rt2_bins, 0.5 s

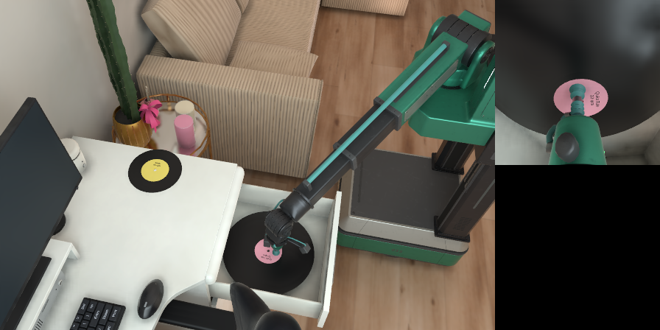R 502 595 578, -1 0 -100, 0 100 0, 0. Camera 453 1276 1949, 12 -59 -80, -98 -21 0

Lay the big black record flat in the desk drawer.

0 128 128 120 128 127 128 255
